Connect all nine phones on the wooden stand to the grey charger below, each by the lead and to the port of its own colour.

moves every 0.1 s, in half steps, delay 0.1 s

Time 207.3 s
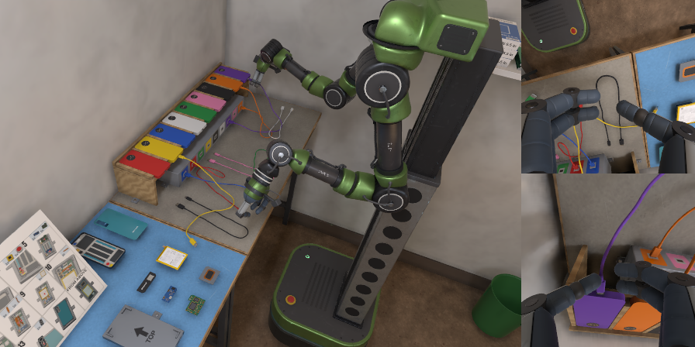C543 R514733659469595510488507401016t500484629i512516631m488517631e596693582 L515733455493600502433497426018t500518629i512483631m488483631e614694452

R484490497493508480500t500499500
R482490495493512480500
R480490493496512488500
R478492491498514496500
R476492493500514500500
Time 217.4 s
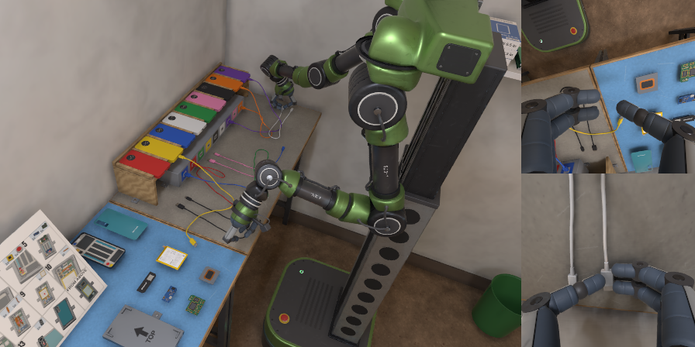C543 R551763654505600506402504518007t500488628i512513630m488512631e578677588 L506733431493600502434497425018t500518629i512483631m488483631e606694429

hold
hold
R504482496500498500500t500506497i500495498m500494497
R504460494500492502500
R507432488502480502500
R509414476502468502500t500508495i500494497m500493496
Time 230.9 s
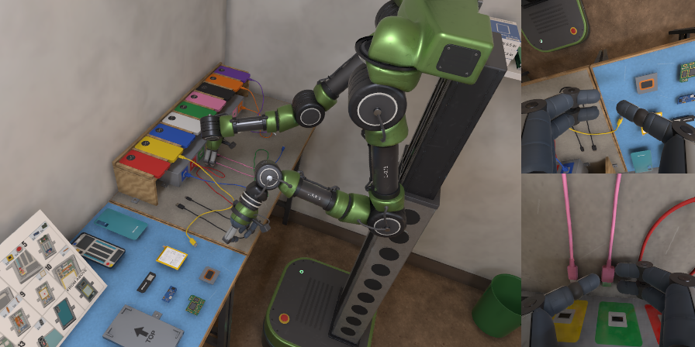C543 R476762548493600505477503403018t500482630i512517630m488517630e559682533 L506734431493600502434497425018t500518629i512483631m488483631e606694429

hold
hold
Rt500504500i500496500m500496500
Rt500505500i500495500m500495500
Rt500505500
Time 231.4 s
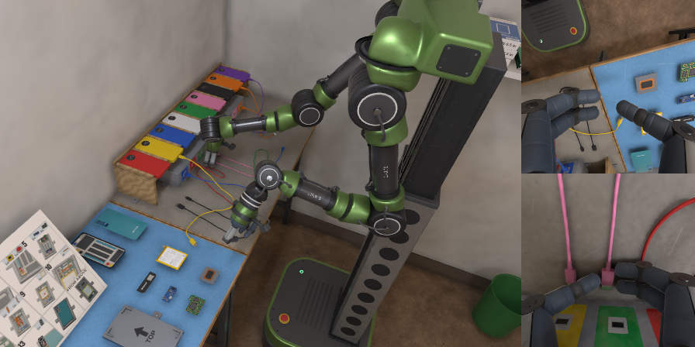C543 R476763548493600505477503403013t500484630i512514630m488515630e558682533 L506734431493600502434497425018t500518629i512483631m488483631e606694429

Rt500505500i500495500m500495500
Rt500499500i500501500m500495500
Rt500499499i500500499m500495500
Rt500506497i500496498m500497498
Rt500515491i500490495m500492495
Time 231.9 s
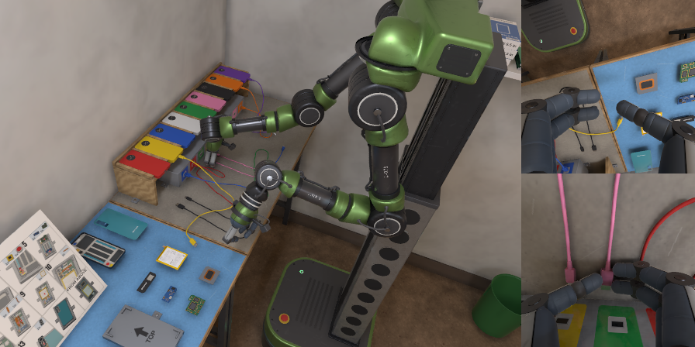C543 R476763548493600505477503403009t500485629i512513630m488510631e558682533 L506734431493600502434497425018t500518629i512483631m488483631e606694429

Rt500520486i500485492m500488491
Rt500517488m500486491
hold
Rt500517488m500485490
Rt500518487
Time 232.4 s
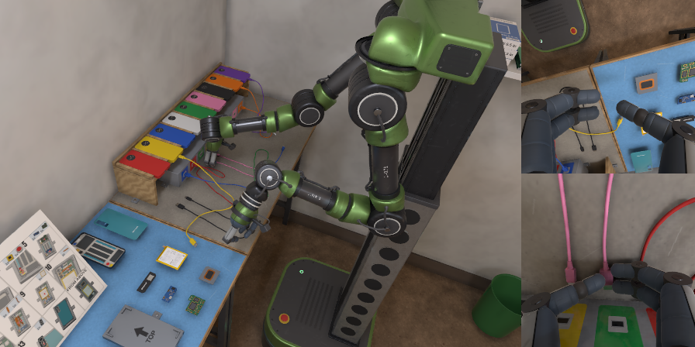C543 R476763548493600505477503403007t500488628i512512630m488512631e558682533 L506734431493600502434497425018t500518629i512483631m488483631e606694429

hold
Rt500519486i500486491m500484489
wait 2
R506482502500504500500
R512462505500508500500
R523438519500518500500
R538426540500524498500
R551434572500522498500
R557450601500516498500
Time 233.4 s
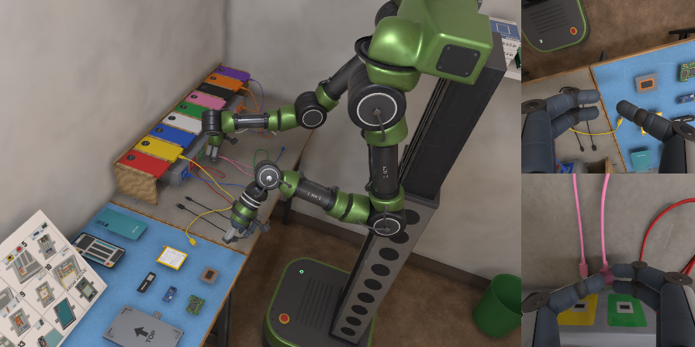C543 R480753552494600506468503405007t500488628i512512630m488511631e564686536 L506734431493600502434497425018t500518629i512483631m488483631e606694429

R559470619
R556480627i500485491m500483488
R554486631
R552490633
R550494634
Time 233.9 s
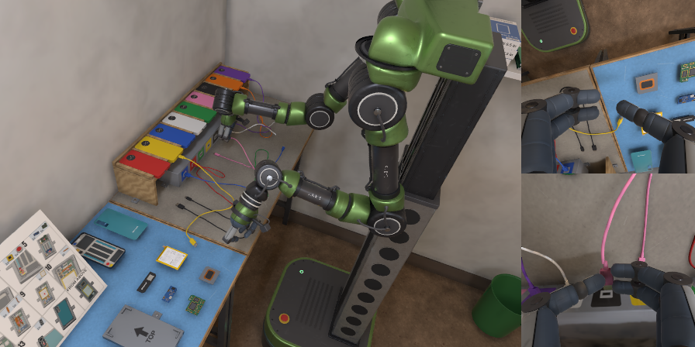C543 R491748576495600505463503407007t500488628i512512630m488511631e573691544 L506733431493600502434497425018t500518629i512483631m488483631e606695429

R548498636
R544502636
R540506636
R534514628
R529522615
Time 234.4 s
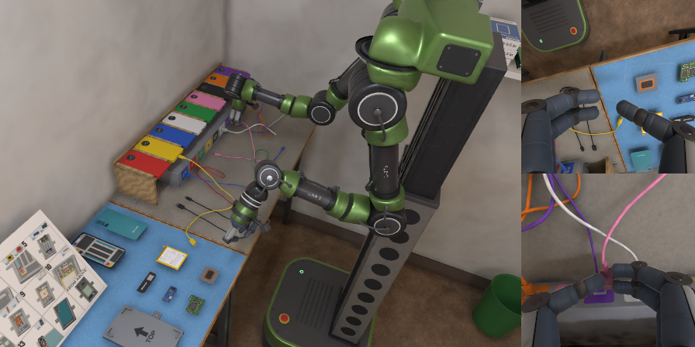C543 R500748604495600505463503407007t500488628i512512630m488511631e576691554 L506733431493600502434497425018t500518629i512483631m488483631e606694429

R518534589
R507538558500500498500
R501530530
hold
hold
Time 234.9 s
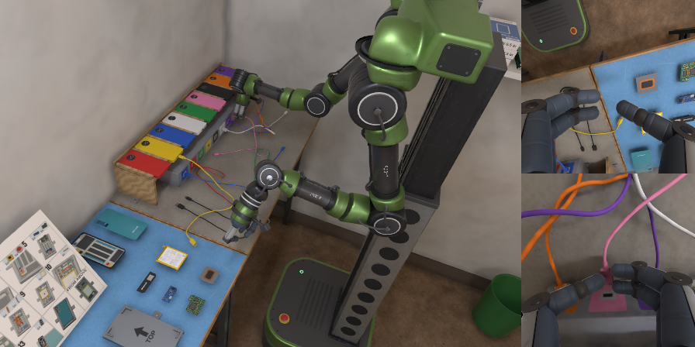C543 R502755619497600505463503407007t500488628i512512630m488511631e573688559 L506733431493600502434497425018t500518629i512483631m488483631e606694429

R502500500
hold
hold
hold
R494498500
R486496501500500498500
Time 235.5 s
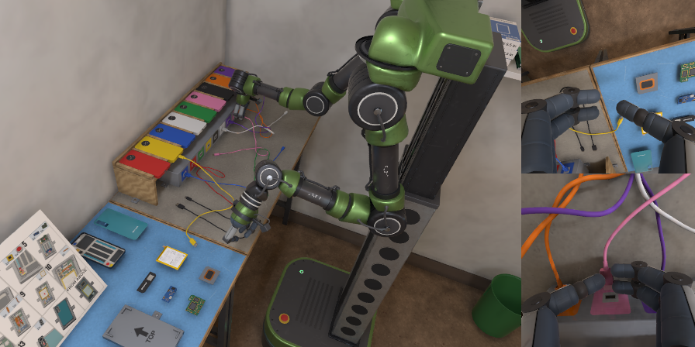C543 R502755620497600505463504407007t500488628i512512630m488511631e573688560 L506733431493600502434497425018t500518629i512483631m488483631e606694429

R484496503
R486496503
R490498504
R490496504
R492498504
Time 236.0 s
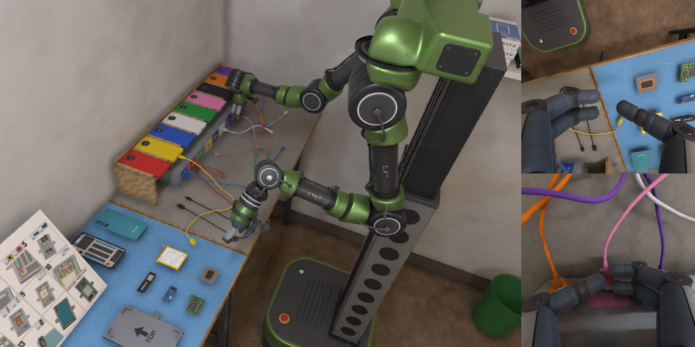C543 R499755620498600505463504407007t500488629i512512630m488511631e569685561 L506733431493600502434497425018t500518629i512483631m488483631e606694429

R492498504
R490498504
R488496503
hold
hold
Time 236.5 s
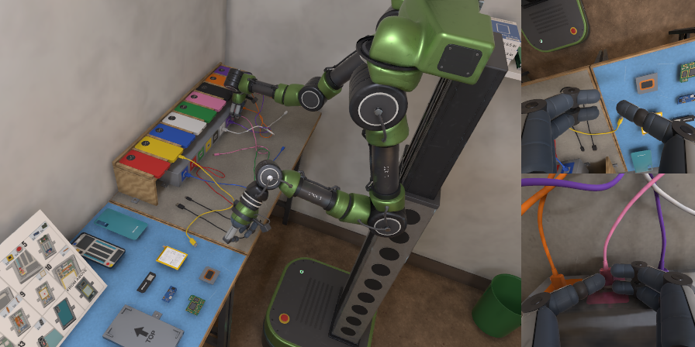C543 R498755621498600505463504407007t500488629i512512630m488511631e568684562 L507733431492600502434497425018t500518629i512483631m488483631e606695429

R492498504
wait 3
R498498502t500510494i500492496m500491495
R502498500t500501500i500499500m500499500
R502498498t500498500i500501500m500501500
R504498498502498502500t500497500i500503500m500503500
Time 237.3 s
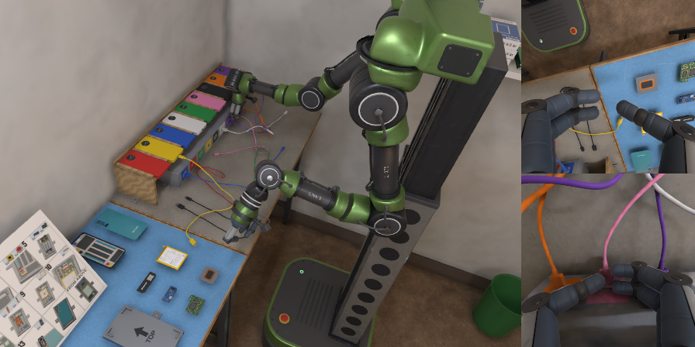C543 R498755621497600505464504407007t500487629i512511630m488511631e568685562 L506733431493600502434497425018t500518629i512483631m488483631e606695429

R510500494504492510500t500496500i500504500m500504500
R520502493507486520500
R531504489511480527500t500499500m500503500
R533504487511478529500m500502500
R525502489509484520500t500499500
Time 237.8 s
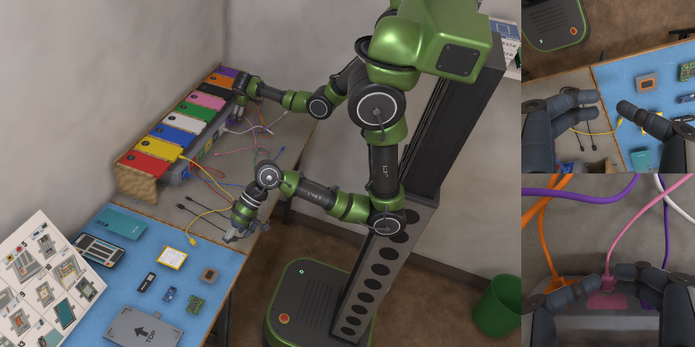C543 R502756619482598510474505404014t500484629i512515630m488516631e581692556 L506733431493600502434497425018t500518629i512483631m488483631e606694429

R512500495
Rt500499501
hold
R500498500500500502500
hold
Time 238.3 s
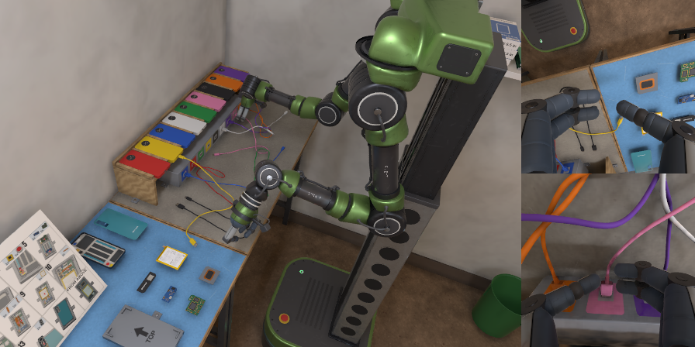C543 R502756619479597511476505403016t500483630i512515630m488516631e585694554 L506734431493600502434497425018t500518629i512483631m488483631e606695429

hold
R500496492498498498500
R497498486498498496500
R493498488
hold
